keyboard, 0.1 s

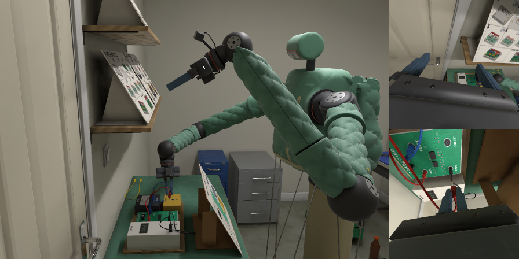R -117 614 1349, 9 89 -44, 98 0 19, 11. L -56 71 938, -85 50 15, 15 -4 99, 110. Base. Camera 793, 0 22 98, 100 0 0

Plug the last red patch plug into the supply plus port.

R> d3 r1 s19 k3 e1 x11
